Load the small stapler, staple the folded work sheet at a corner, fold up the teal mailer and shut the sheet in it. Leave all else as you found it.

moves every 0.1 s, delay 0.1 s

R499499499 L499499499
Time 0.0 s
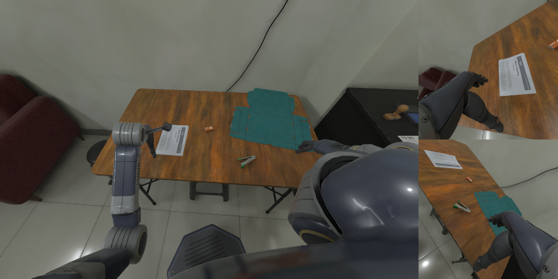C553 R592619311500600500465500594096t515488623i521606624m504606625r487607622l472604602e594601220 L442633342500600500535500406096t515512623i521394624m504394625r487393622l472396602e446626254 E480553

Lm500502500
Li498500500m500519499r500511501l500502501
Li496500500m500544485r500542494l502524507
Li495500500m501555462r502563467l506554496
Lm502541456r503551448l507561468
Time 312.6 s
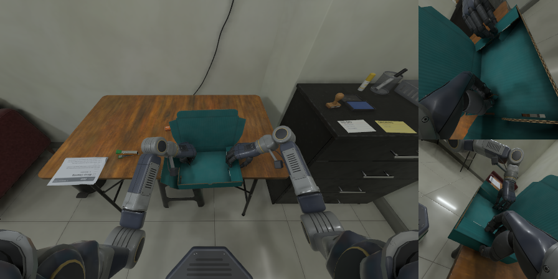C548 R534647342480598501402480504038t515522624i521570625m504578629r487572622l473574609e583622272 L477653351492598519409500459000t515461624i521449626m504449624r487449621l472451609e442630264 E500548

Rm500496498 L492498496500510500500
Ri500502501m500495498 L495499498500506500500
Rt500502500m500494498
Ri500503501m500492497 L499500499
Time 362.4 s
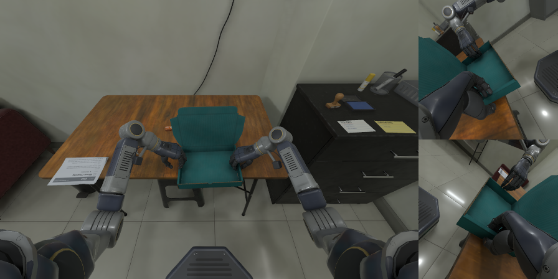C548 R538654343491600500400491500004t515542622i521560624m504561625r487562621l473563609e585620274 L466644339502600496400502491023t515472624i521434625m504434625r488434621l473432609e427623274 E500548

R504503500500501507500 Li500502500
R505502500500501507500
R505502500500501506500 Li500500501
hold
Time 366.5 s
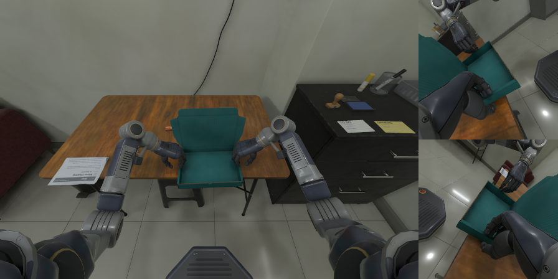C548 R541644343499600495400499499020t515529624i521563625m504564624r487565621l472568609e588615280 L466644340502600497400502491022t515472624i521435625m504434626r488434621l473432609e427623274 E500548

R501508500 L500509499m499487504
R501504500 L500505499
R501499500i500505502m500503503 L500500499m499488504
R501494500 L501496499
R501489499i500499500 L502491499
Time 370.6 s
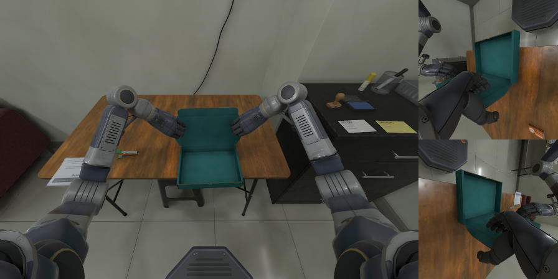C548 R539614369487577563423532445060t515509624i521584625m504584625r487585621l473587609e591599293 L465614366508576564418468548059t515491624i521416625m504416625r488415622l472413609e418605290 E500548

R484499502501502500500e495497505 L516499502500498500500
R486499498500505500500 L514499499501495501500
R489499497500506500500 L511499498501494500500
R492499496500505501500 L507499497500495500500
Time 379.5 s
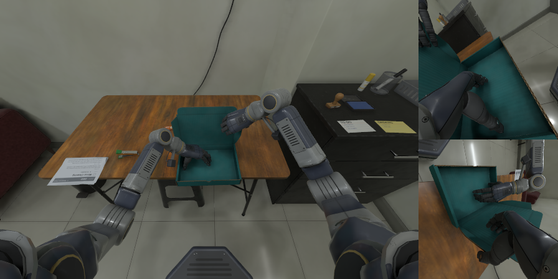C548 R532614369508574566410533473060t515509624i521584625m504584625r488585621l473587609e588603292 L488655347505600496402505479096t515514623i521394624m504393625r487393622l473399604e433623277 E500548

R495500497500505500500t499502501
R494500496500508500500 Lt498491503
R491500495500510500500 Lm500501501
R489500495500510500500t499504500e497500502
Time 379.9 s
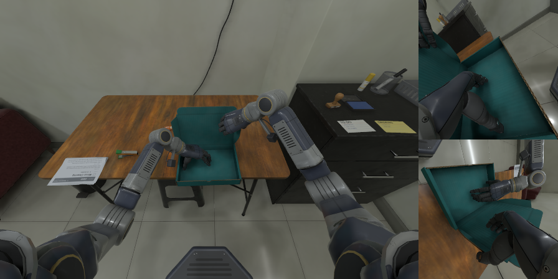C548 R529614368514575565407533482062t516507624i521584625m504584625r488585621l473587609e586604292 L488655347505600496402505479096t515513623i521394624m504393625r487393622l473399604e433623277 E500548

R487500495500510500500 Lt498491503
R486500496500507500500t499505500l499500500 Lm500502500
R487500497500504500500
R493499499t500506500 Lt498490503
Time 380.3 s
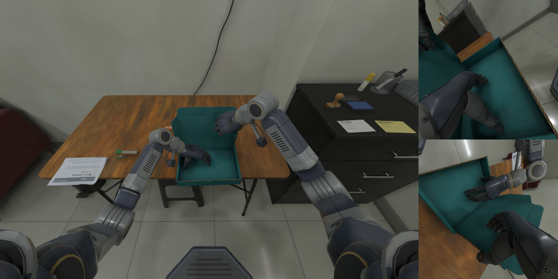C548 R526614366521575563406533493063t514507624i521584625m504584625r488585621l474586609e585604293 L488655347506600497402505479096t515513623i521394624m504393625r487393622l473398604e433623277 E500548

R499500500500499500500l497501500
R504500501500497499500t501507500
R507500501500497499500t502507500l497501500 Lm501502501
R507499502500496500500
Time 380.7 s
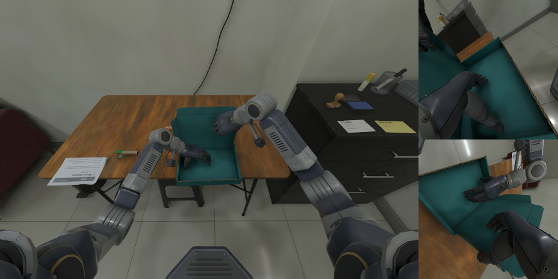C548 R526614366521574564406533491061t514508624i521584625m504584625r488585621l473588609e585604293 L488655347505600496402505479096t515513623i521394624m504393625r487393622l472398604e433623277 E500548

R507500503500494500500l498499500
R508500504500492500500t501505500
R509500504500490500500t500504500l500499500
R512500503500490500500t500503500l501500500
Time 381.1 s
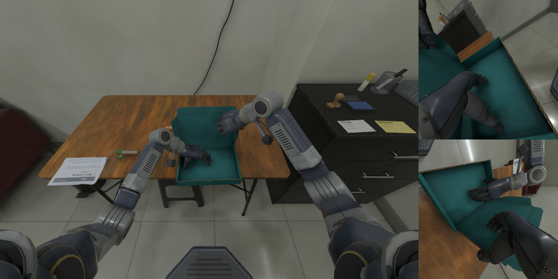C548 R529614368515574565407533484058t516511624i521584625m504584625r488585621l471587609e587604293 L488655347505600496402505479096t515512623i521394624m504393625r487393622l472398604e433623277 E500548

R515500500500491500500t499501500l502500500 Lm501503500
R516500493500492500500t499499500 Lt497490502
R517500485500494499500t499496500
R515500478500495499500t500496500
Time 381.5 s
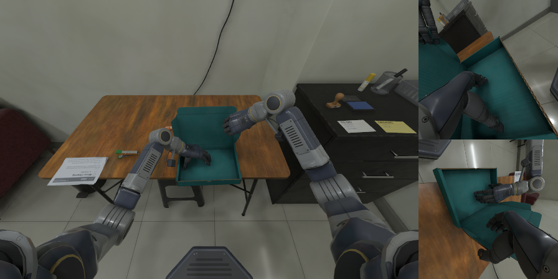C548 R535614367505574567410533470056t515513624i521584625m504584625r488585621l473587609e591604290 L488655347505600496402505479096t515513623i521394624m504394625r487393622l472398604e433623277 E500548

R512500476500497500500 Lm500502501
R507500485
Lt498489503
R499501500
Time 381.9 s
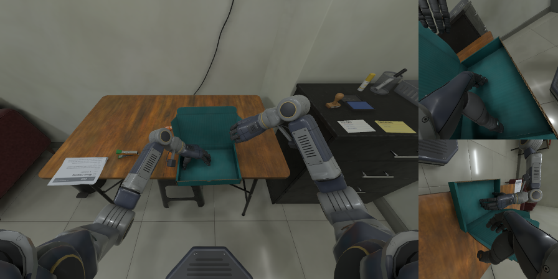C548 R540613359502574567412533466059t515510624i521584625m504584625r488585621l473587609e594607284 L488655347505600497402504479096t515513623i521394624m504394625r487393622l472398603e433623277 E500548

Lt498488503m500501500
hold
hold
L499496499t499489502i500508501m500509500r500509500l500507504
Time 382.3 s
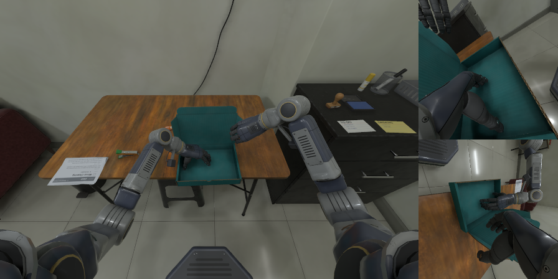C548 R540614359502574567412533466060t515510624i521584625m504584625r488585621l473587609e594608284 L488655347505600496402504479096t515513623i521394624m504394625r487393622l472397603e433623277 E500548

L499483499t500487502i500512501m500513500r500512500l500510505
L499472499t501487500i500513500m500512500r500511500l500511505
L496466497501499498500t501491500i500511500m500512500r500511500l500507502
L488464493502495498500t500491499i500505500m500505500r500511500l500505501
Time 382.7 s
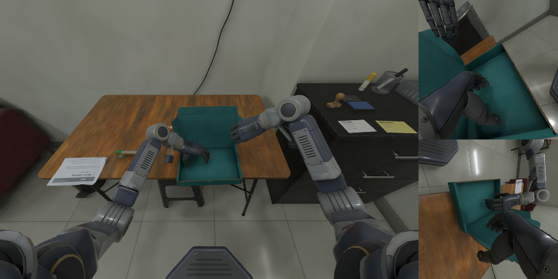C548 R540614358502574567412533466060t515510624i521584625m504584625r488585621l473587609e594607283 L487645346507600496403506479072t515496625i521410625m504409625r487407622l473410609e432621278 E500548

L479463490502491497500t500495500i500506500m500505500r500504500l500503500
L472463488503488497500t500495500i500503500m500501500r500504500
L469464488503487497500t501485499i500509500m500505500e489503486
L469465487503487497500t500498500i500502500m500501500
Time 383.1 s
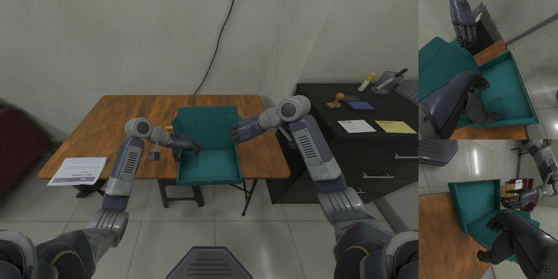C548 R540614358502574567412533466060t515510624i521584625m504584625r488585621l473587609e594607283 L476628342512599503408512463057t515487624i521416625m504413625r487414622l473413609e429623272 E500548

L470467487503488497500t500503500m500502500
L475472489502490497500i500497500
L480478492501492498500
L489487496501495499500t500502500
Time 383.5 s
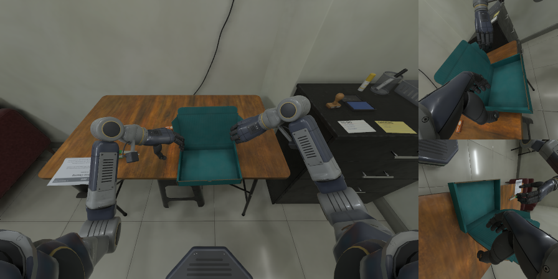C548 R540614358502574567412533466060t515510624i521584625m504584625r488585621l473587609e594608283 L465616337515598509416517449059t515490624i521416625m504415625r487415622l473413609e426624269 E500548

L497496498
hold
hold
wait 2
R500485492t500508500i500491500m500492500r500492500l500491500 L500501492t500509500i500491500m500492500r500492500l500495499
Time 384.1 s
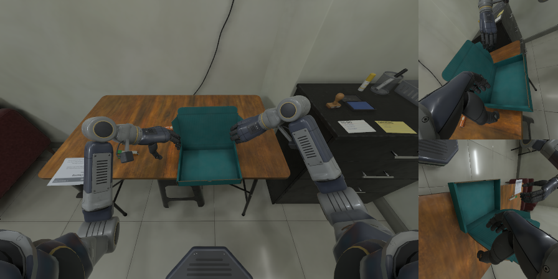C548 R540614358502574567412533466060t515510624i521584625m504584625r488585621l473587609e594608283 L464615337515598509417518448060t515491624i521416625m504415625r487415622l473413609e426624269 E500548

R500471485499500501500t500503500i500498500m500499500r500494500l500494500 L501504484t500517500i500483500m500484500r500483500l500489497
R498468487495502505500t500513499i500494500m500497500r500494500l500495500 L505509482500502501500t500518499i500483500m500481500r500480500l500486495
R495472493492505510500t500504500i500495500m500495500r500496500l500496500e502486513 L510513486499504501500t500513498m500486500l500489495
R493481500490507512500t500504500i500495500m500495500r500495500l500495500 L515515499498505501500i500494499l499493496
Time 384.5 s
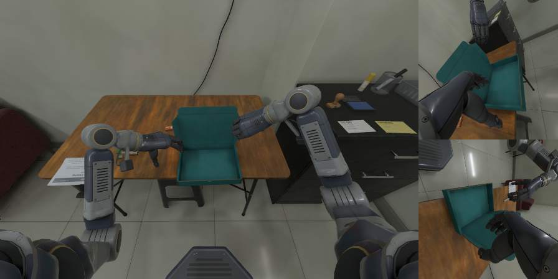C548 R539601354499579562408524468044t515519624i521577625m504579625r488578621l473579609e595602288 L467619331515599508415517450096t515509624i521397625m504396626r487395622l473399604e429627264 E500548

R493490505489508513500t500502500i500495500m500495500r500495500 L519516510498507502500
R493494507489508513500t500501500i500499500m500500501 L520517514498508502500
R493494507489507513500t501512498i500494499m500497500 L520517514498508502500
R493493506489507514500t500501500i500499500m500497500 L520517514499508502500
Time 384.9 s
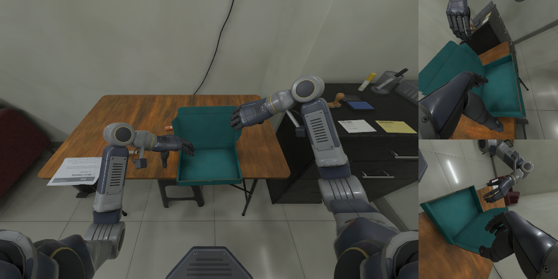C548 R536598355490586550403503475039t515520624i521574625m504576626r488573621l473576609e594601289 L474625335513599504410513458096t515512623i521396625m504394626r487394622l472398604e429626267 E500548

R493494506489508514500t500506499i500496499m500497499 L520517514499508502500
R493495506489508513500t499495501i500501501m500499500 L520516515498507502500
R493495506490507513500 L520516515498507501500
R493494506490507513500 L519517514499507501500
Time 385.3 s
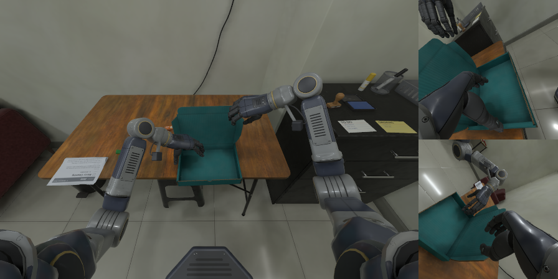C548 R532596358477590536403479488033t515524624i521571625m504573625r488573621l473575609e590602291 L483633342510600499405509469096t515512623i521396625m504394626r487394622l472398604e430623274 E500548

R493494506489508513500 L517518512499507501500
R493495506489508513500 L513519510499505501500
R493495505489508513500 L508520508500503501500
R493495505489507513500 L504520506
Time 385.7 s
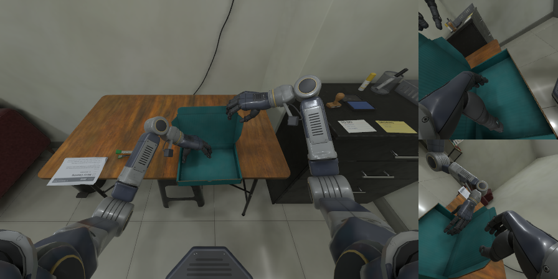C548 R528593361460589523410457507036t515521624i521572626m504573625r488573621l473575609e587604291 L490643348507600496403506478096t515512623i521396625m504394626r487394622l472398604e433620281 E500548

R492495505490507513500 L501519504
R493495506490508513500 L500517503500500500500
R493495506489508513500 L500514502
R493496506489507514500 L500511501
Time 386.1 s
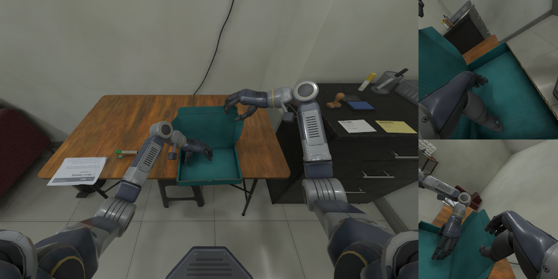C548 R524591364445582514422443526036t515521624i521572626m504573625r488573621l473575609e583607291 L490651350507600496403506478096t515512623i521396625m504394626r487394622l472398604e434620281 E500548

R493496505490507514500 L499508500
R493495505489508513500 L499506499
R493495505489508513500e495507495 L500505499
R493496505490507513500e495507494 L500505499
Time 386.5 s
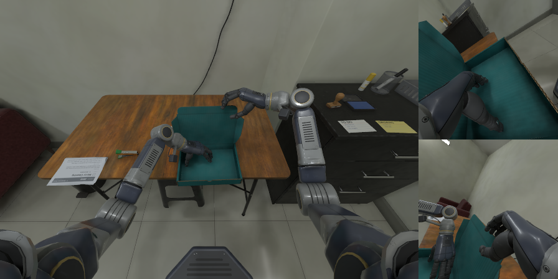C548 R521589366430571508439434544036t515521624i521572626m504573625r488573621l473575609e580611288 L490654350507600496403506478096t515512623i521396625m504394626r487394622l472398604e434621280 E500548

R493497505490507512500 L500506499
R494497504491506510500 L500507499
R496497502494505507500 L499508499
R497499501497503504500 L498508499
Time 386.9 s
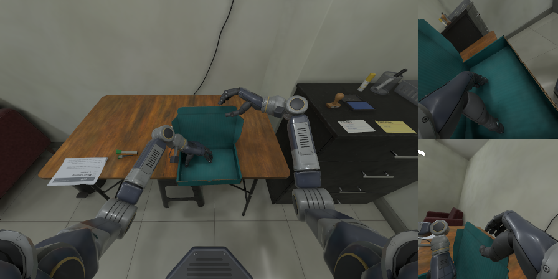C548 R518587369420560507454433558036t515521624i521572626m504573625r488573621l473575609e577614286 L491655351506600496402505478096t515514622i521396625m504394626r487394622l472398604e434621281 E500548

hold
L498508498t500497501
Lm499500500
hold
Lt500496501
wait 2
Lt500495502m499500500
hold
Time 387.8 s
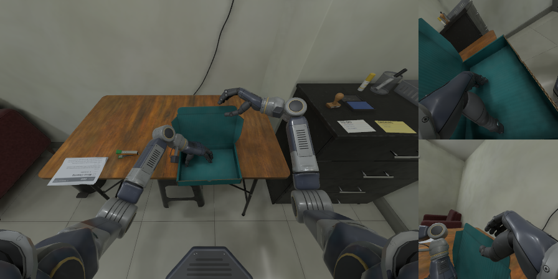C548 R518587369420559507456432559036t515521624i521572626m504573625r488573621l473575609e577615286 L491655351505600497402505479096t515514622i521396625m504393625r487394622l472398604e434621281 E500548

Lt500494501
hold
R499500502499500500500
R499500509495499500500
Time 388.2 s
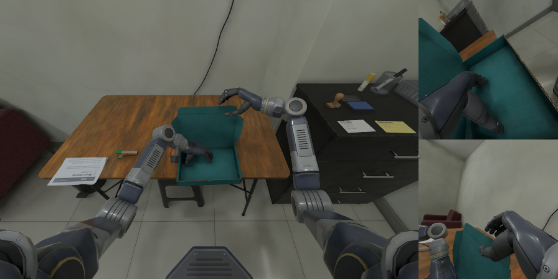C548 R518587369420559507455432559036t515521624i521572626m504573625r488573621l473575609e577615286 L490655351505600496402504478096t515514622i521396625m504393625r487394622l472398604e434621281 E500548

R499502516492499500500 Lt500494501m500502500
R500505516494500500500
R500509511497500499500 Lt499495501
R499511505501500500500
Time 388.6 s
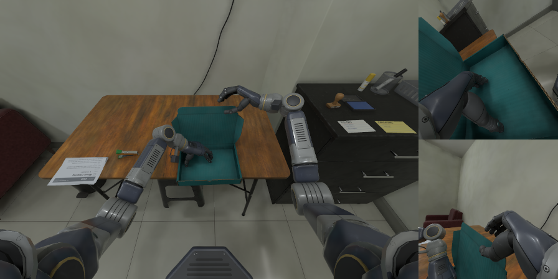C548 R518589374419559501455438564036t515521624i521572626m504573625r488573621l473575609e577611291 L490655351505600496402504478096t516513622i521396625m504393625r487394622l472398604e435621281 E500548

R499513501504500500500 Lm500502501
R500513500506500500500
R500511499507500500500 L499508498500501497500
R500507498509501500500
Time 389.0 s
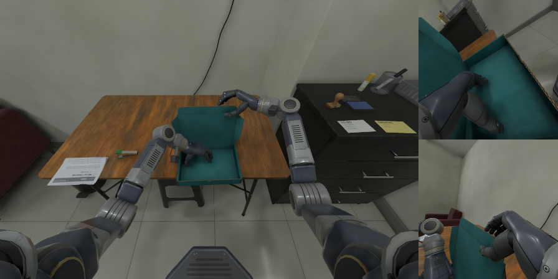C548 R518594376420559504455435561036t515521624i521572626m504573625r488573621l473575609e576612290 L490655351505600497402504478096t516513622i521396625m504393625r487394622l472398603e434621281 E500548

R499502498512500501500
R499501497515500501500 Lt498494501
R500502496517500501500
R500502495518500501500
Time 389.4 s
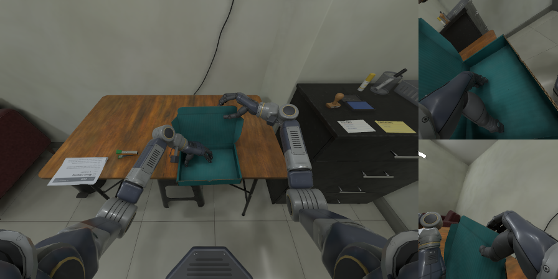C548 R518596375419557515456424548036t515521624i521572626m504573625r488573621l473575609e574616287 L490655351505600497402504479096t516513622i521396625m504394625r487394622l472398603e434621281 E500548

R500501495518500500500 Lt497495501
R499502495518500500500 Lt497494501m501502501
R499503496518500501500i500499499
R499504496518500501500
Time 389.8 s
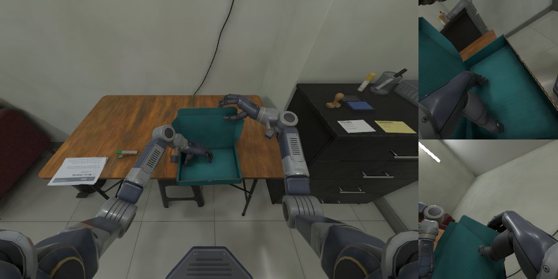C548 R518596374419549531457413523038t519521625i520574626m504573625r488573621l473575609e570620283 L490655351505600497402504479096t516513622i521396625m503394625r487394622l472397603e434621281 E500548

R499506495518500501500t494501500i501498499e497504495 Lm501502500
R499507495519500501500t491501500e498504496
R499509496519500500500t492503500i501497500m500499500 Lt497494501
R498511497517499500500t492506499i501494500m500498500 Lm501501500
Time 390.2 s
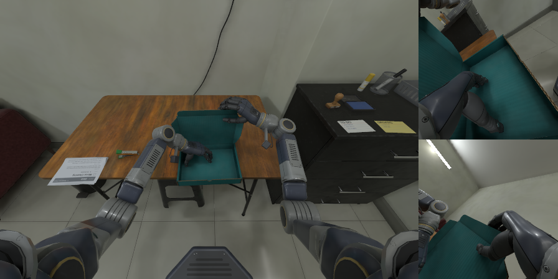C548 R518597372418539542458409502038t523522624i520577625m504573625r488573621l473575609e569622281 L490655351505600497402504478096t515513622i521396625m504394625r487394622l472397603e434621281 E500548

R498512498514499500500t493507498i501491499r500496500l499495500
R498513499511499500500
R497513500508499500500l500496500
R497515500505500499500m500499499
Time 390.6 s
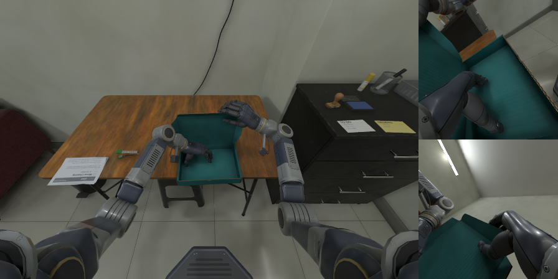C548 R519600371417528549459410482031t521530622i519582625m504571625r488569621l472571609e567622280 L490655351505600497402504478096t515513622i521396625m504394625r487394622l472397603e434621282 E500548

R497517500503500499500
R497518501
R497519502499499498500t497498501 Lm500500501
R497519502496499497500t498501500i502483499m500498500
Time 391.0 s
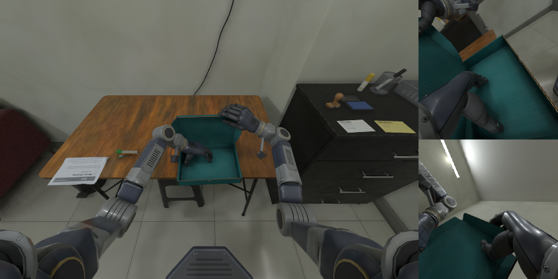C548 R519603371417524551461411478031t518533622i519585625m504573625r488569621l473570609e567623280 L490655352505600497402504479096t515513622i521396625m504394625r487394622l472397603e434621282 E500548

R496519502495500497500t498504499i502480498m500495499
R496513500500500497500t500507498i501478498m501492499
R496506497505500498500 Lm500500499
R496499496506500498500t500503499r500498500
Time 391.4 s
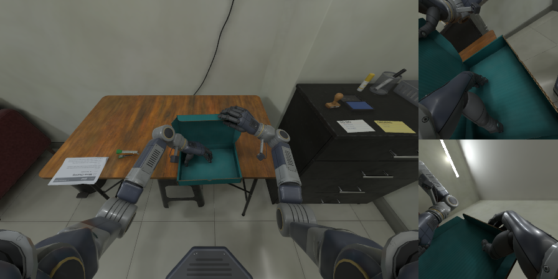C548 R519605371417524551460411477027t516537621i521582626m503576625r488569621l473570609e566623280 L490655352505600497402504479096t515512622i521396625m504394626r487394622l472397603e434621282 E500548

R497494496t498483504i500491500m501498500r500504500l500504500 Lm500499499
R498488496498499498500i500493500
R499483496493499499500i501493499
R500482494490500499500t498492501
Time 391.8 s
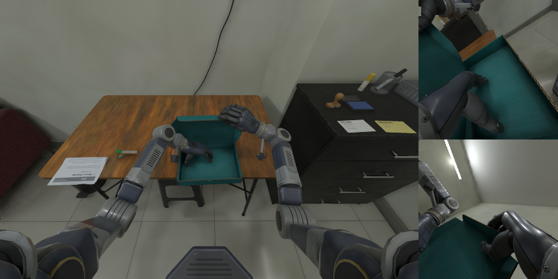C548 R518600368417524551459412475032t517525624i520574626m504572625r488572621l473574609e566624278 L490655351505600496402504479096t515513622i521396625m505394625r487394622l472397603e435621281 E500548

R501483491489500499500t498496500i501496499
R501487484487500499500t499498500 Lm499500501
R500492479485500499500t500501500i500501500
R500496480486500500500t500501500i500503501
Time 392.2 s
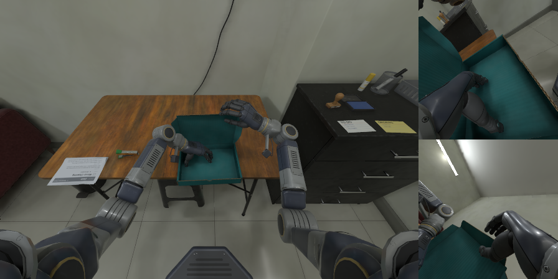C548 R518594364418533547458410490036t515520624i521569625m504572625r488573621l473574609e567625274 L490655351505600497402504479096t515513622i521396625m504394625r487394622l472397603e434621281 E500548

R500497485489500500500
R500498492494500500500
hold
hold
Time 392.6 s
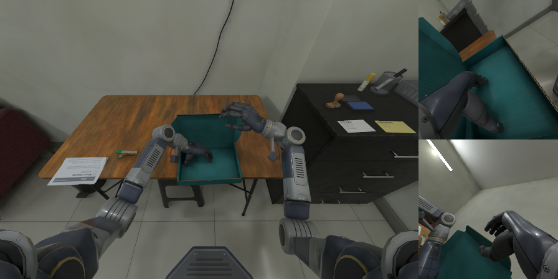C548 R519593357418540541458409505036t515521624i521572626m504572625r488573621l473574609e567628269 L490655351505600497402504479096t515513622i521396625m504394626r487394622l472397603e435621281 E500548

R500500500
Lm499499500
hold
hold
R500501500
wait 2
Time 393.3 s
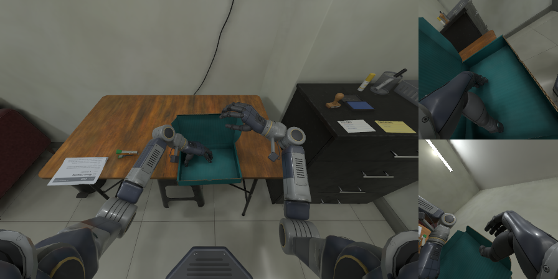C548 R519593357418540541458409504036t515521624i521572626m504572625r488573621l473574609e567628269 L490655351505600497402504478096t515513622i521396625m504393625r487394622l472397603e434621281 E500548

hold
hold
Lm501500500
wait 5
Lm499500500
hold
R501500500499500499500e505499501 L500507498
R506498499497501496500 L500497498
R514496498494504493500 L500485499e495497502
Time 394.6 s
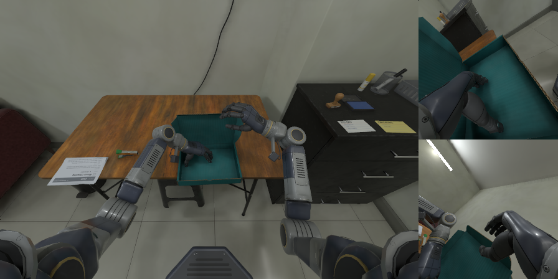C548 R520593356419543540455411507036t515521624i521572626m504572625r488573621l473574609e569627269 L490654350505600496402504479096t514510623i521396625m503393625r487394622l472397603e435621281 E500548

R520494495491505490500 L500472499t499497501m501500500
R523493493490506487500 L499467498t501503500
R524493493489507486500 L499467498t502505500
R524493495489507487500 L500468499
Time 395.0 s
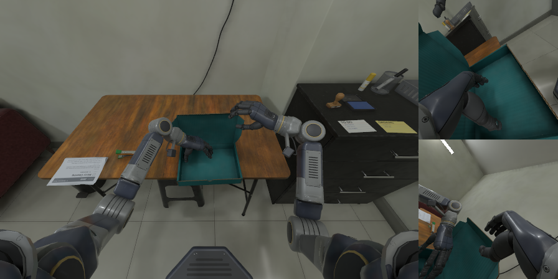C548 R530591354433563539442423524036t515521624i521572626m504572625r488573621l473574609e574625270 L490642350507600497402506479096t514510623i521396625m504393625r487394622l472397603e432618284 E500548

R524494496489506487500 L500470500
R524494496489506486500 L500474499
R524493495489507486500 L500484499
R524493495488507486500 L500494499
